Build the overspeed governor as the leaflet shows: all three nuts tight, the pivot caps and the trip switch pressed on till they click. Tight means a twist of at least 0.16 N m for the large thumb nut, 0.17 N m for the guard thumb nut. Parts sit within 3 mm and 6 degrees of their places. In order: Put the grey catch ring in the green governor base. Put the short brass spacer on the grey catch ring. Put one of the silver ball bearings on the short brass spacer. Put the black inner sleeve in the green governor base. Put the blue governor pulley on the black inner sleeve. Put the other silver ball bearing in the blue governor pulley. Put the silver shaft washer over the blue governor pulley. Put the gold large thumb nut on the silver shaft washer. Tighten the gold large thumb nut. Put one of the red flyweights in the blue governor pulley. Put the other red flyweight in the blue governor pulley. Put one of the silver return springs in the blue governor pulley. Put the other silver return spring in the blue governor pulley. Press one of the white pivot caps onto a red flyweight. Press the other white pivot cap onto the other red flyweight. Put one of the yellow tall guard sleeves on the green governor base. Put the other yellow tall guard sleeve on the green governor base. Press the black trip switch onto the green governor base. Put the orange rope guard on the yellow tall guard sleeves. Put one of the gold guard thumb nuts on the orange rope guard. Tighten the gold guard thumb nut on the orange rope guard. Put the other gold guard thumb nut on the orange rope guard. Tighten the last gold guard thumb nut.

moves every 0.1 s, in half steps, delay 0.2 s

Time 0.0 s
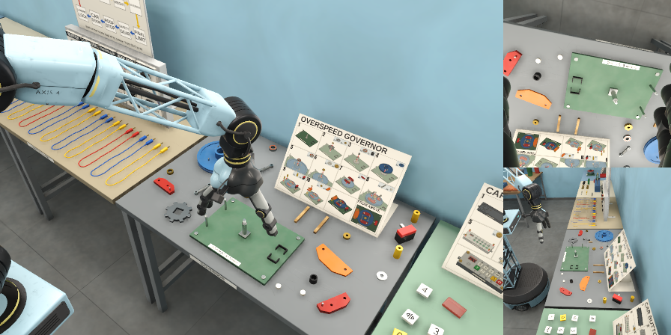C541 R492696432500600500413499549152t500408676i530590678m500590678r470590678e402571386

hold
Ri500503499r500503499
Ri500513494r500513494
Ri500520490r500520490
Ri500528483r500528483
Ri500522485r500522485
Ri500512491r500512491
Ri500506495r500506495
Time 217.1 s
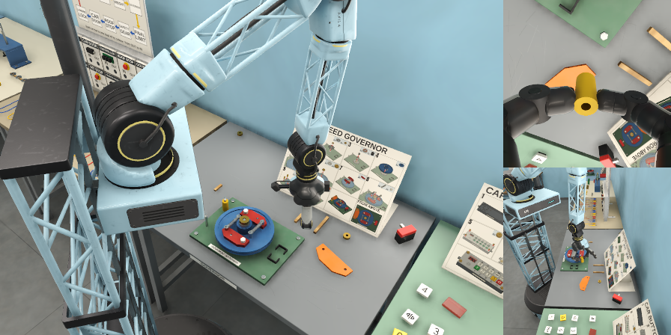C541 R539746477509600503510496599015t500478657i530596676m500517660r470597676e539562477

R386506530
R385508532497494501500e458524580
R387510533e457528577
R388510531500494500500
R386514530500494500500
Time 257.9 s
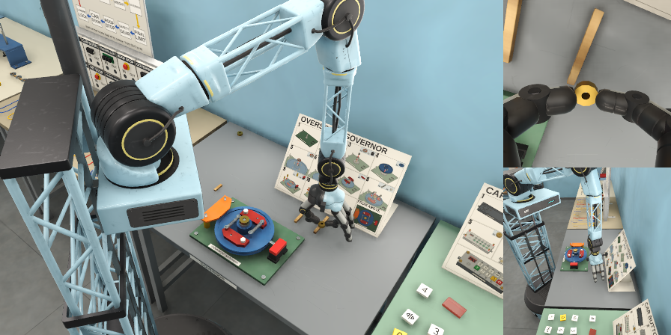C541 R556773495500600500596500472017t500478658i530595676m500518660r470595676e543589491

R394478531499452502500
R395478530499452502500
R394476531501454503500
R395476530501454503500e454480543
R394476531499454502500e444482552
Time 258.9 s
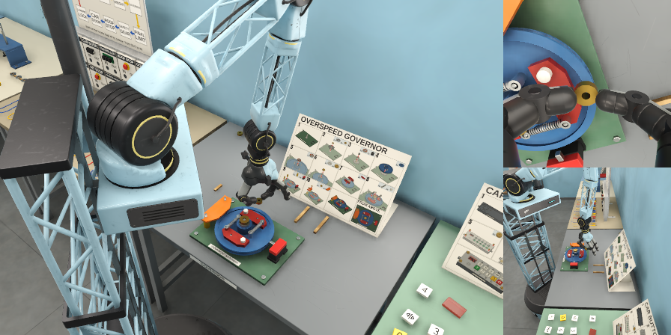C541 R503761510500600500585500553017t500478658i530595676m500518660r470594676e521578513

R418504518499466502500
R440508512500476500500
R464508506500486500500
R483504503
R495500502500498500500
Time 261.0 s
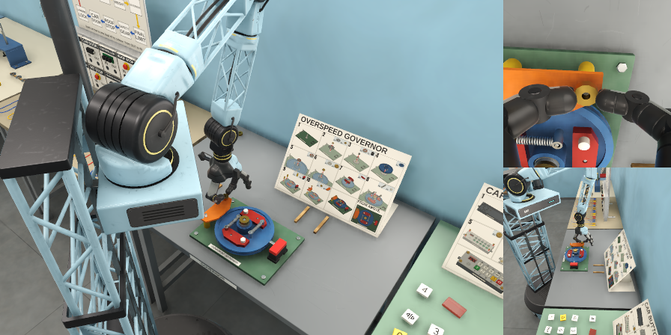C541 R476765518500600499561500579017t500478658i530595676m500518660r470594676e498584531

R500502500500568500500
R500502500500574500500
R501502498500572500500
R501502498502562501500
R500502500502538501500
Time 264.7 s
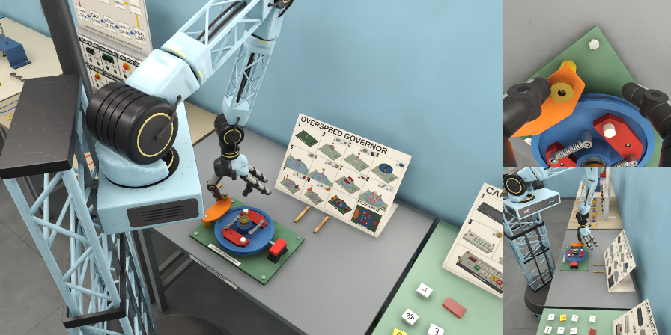C541 R483764520500600500598500522073t500450676i530624657m500546678r470621660e512583522

R551498508
R550498476t500503500
R532500453
R507502440
R478502446
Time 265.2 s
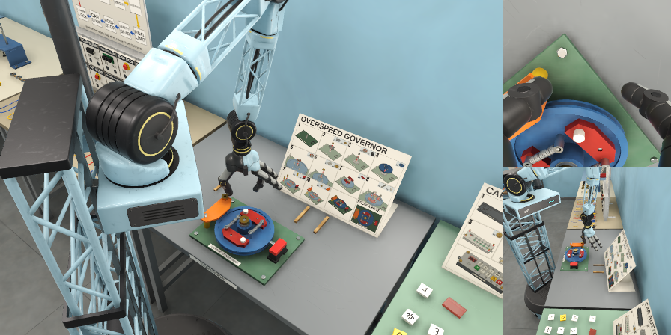C541 R493764524500600500598500521070t500453676i530624657m500546678r470625657e510581523

R456502465t500497500
R446500493t500496501
R448500523t500494501e477506522
R464500545t500494501e460498530
R490500561t500497500e450490533
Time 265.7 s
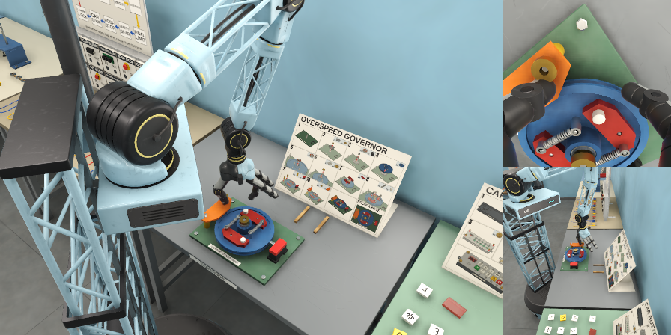C541 R486764515500600500597500522069t500454676i530624657m500546678r470625657e518584518

R518500552e458484525
R542498534e478484510
R550498505t500502500e509490491
R547498477t500503499e536498472
R533500456t500504499e552504462
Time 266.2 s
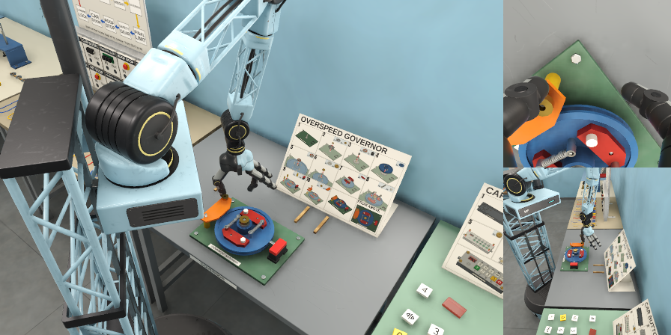C541 R488764526500600500598500522075t500448676i530624657m500546678r470625657e509582524

R510502434t500504499e557508460
R480500443e544514469
R455500464t500498501e523516488
R448502494t500497501e492512512
R446500522e466506531
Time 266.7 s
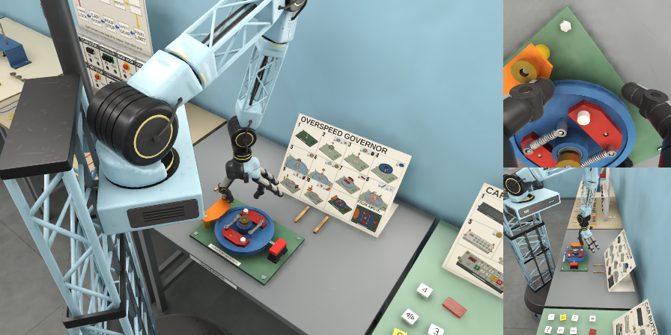C541 R491764516500600500598500522068t500455675i530624657m500546678r470625657e519583516

R464500545t500493501e452494538
R490500561t500496500e446486537
R520500553e455484526
R542498534t500501500e478484510
R550498507t500502500e506490492
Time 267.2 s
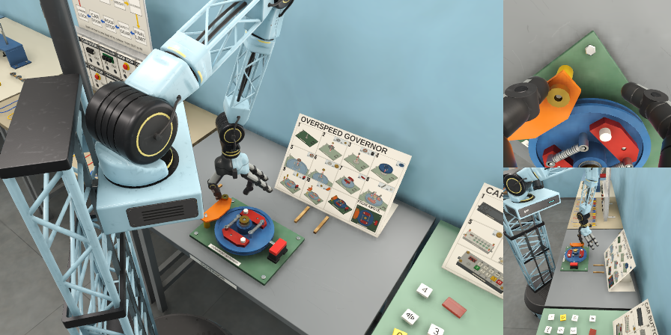C541 R483764522500600500597500523075t500448676i530624657m500546678r470625657e512583522

R547500477t500503500e536498472
R534500454t500504500e552504462
R510500434t500504500e555510461
R480500443e544516469
R455502464t500498500e523518488
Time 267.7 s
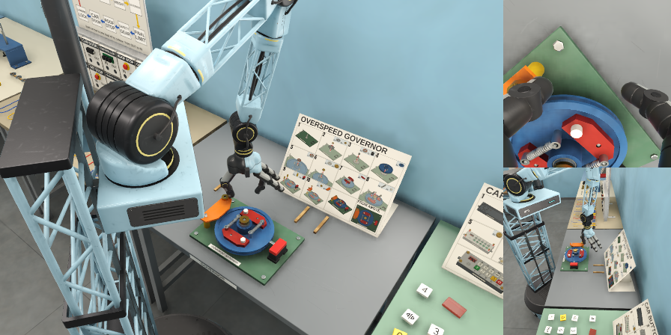C541 R494764521500600500598500521070t500453676i530624657m500546678r470625657e515581519

R448502494e495514511
R448500523t500495500e469506530
R458500534t500494500e461500533
R473500527t500496500e473498521
R486500507t500499500e490500509
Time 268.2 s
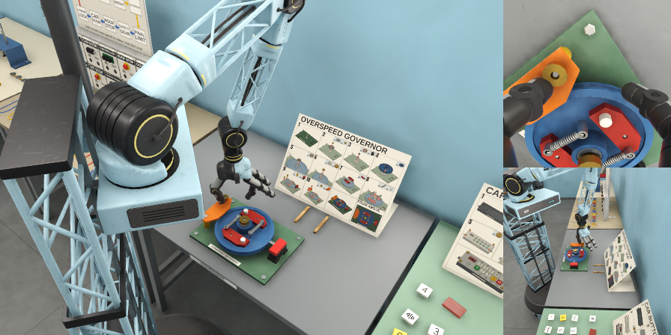C541 R484764517500600500597500523072t500451676i530624657m500546678r470625657e518584518

Rt500501500
hold
hold
hold
R504500500t500501500
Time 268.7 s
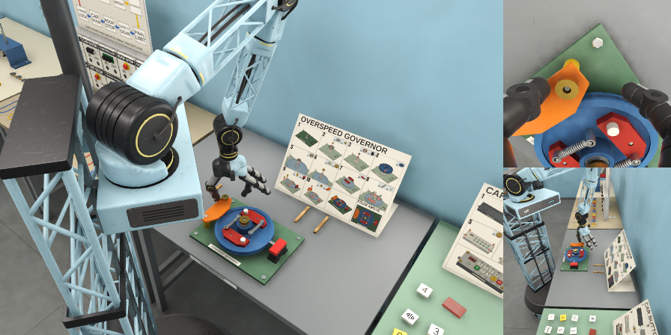C541 R481764519500600500597500522073t500450676i530624657m500546678r470625657e515584521

R509500504
R514500524
R519500541
R534498542
R548498524t500503500
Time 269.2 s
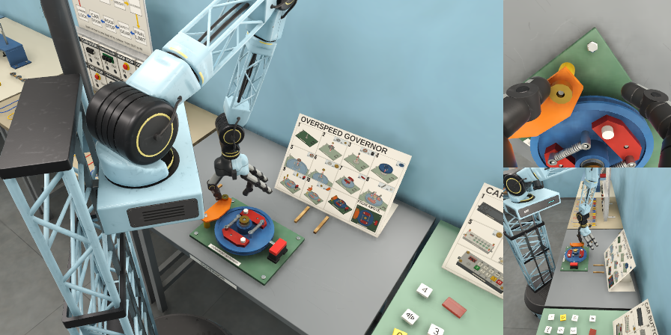C541 R483764522500600500597500522073t500450676i530624657m500546678r470625657e514584521

R554498491
R542500464t500503500
R520500445t500502500
R495500438
R468500455t500498500
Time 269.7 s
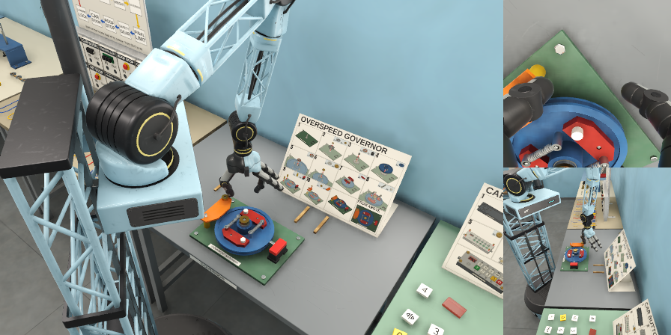C541 R493764522500600500598500521070t500454676i530624657m500546678r470625657e513581520

R451502478
R448502509t500497500
R454500534t500495500
R477500556
R504500559t500499500
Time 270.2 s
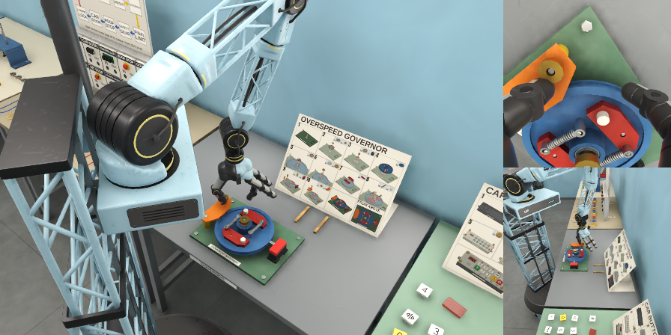C541 R485764516500600500597500523071t500453676i530624657m500546678r470625657e519585517

R533498543
R547498521
R552498491t500502500
R544500465t500503500
R523500444500500500500
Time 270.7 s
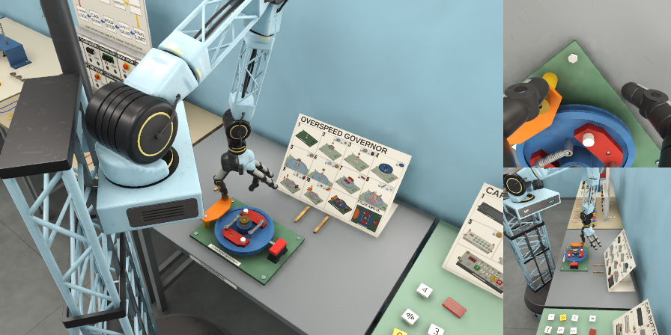C541 R489764526500600500598500522075t500448676i530624657m500546678r470625657e510581523

R494502434t500501501
R466502454
R450502480t500498501
R447500511t500497500
R452498533t500495500
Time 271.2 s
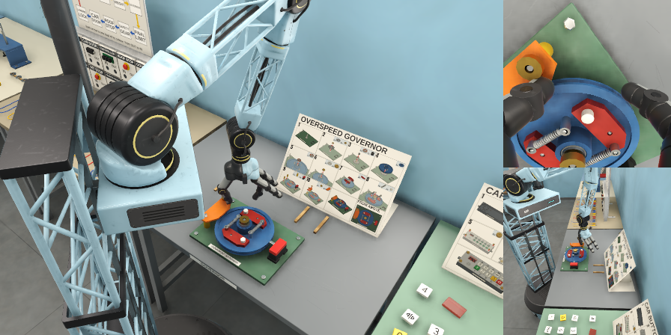C541 R490764515500600500598500522069t500454676i530624657m500546678r470625657e521583515

R477500556t500495500
R503500561t500498500
R533500543
R547498521t500501500
R551498490t500502499
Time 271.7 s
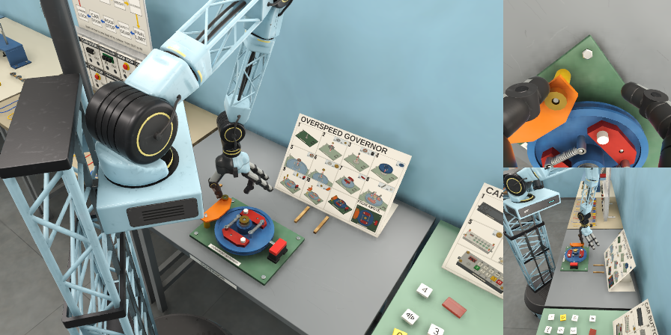C541 R484764524500600500597500522075t500448676i530624657m500546678r470625657e512583522

R544500465t500504499
R527500440
R503500425t500501500
R467500446e548520467
R442502474t500499500
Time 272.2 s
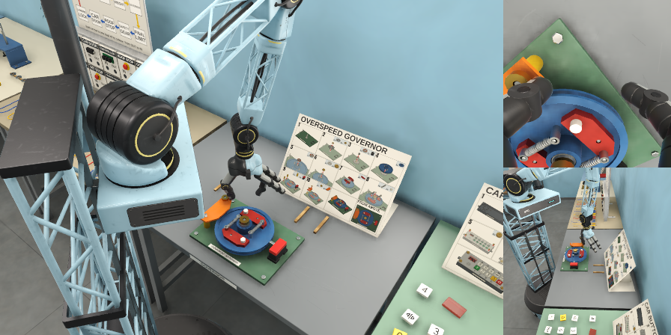C541 R494764518500600500598500521071t500452675i530624657m500546678r470625657e517582518

R435500513
R446498537
R469498534
R488500517
hold
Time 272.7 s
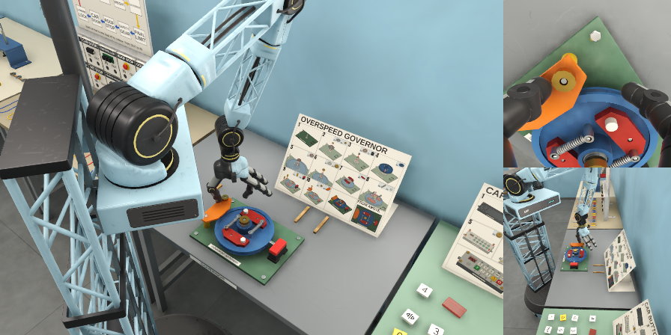C541 R482764518500600500598500522072t500451675i530624657m500546678r470625657e519585518

hold
hold
R504500500
R510502502
R514500522
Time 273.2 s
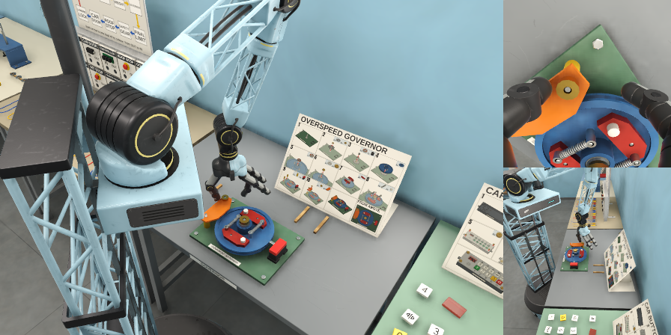C541 R481764519500600500598500522072t500451675i530624657m500546678r470625657e516585520

R519500541
R533498543
R548498524t500503501
R552498492
R542500464t500503501
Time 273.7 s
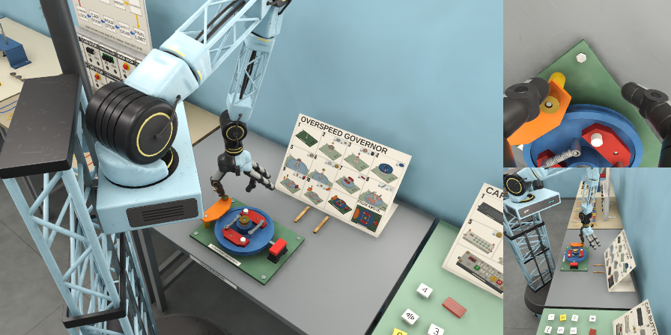C541 R486764526500600500598500522074t500449675i530624657m500546678r470625657e511583522

R520502445t500502500
R494502440
R465500451t500499500
R445500467t500497500
R443500505
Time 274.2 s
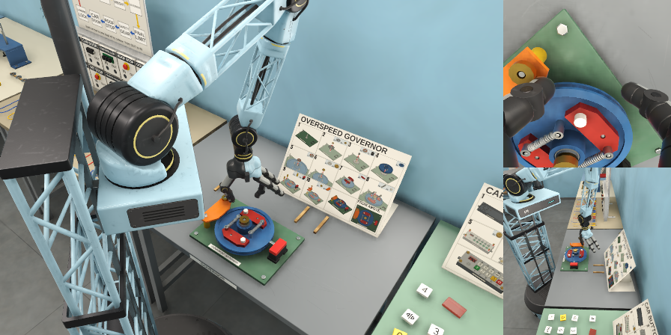C541 R492764516500600500598500522069t500454676i530624657m500546678r470625657e520583515

R450500534t500497500
R469498534
R486498516t500499500
hold
hold
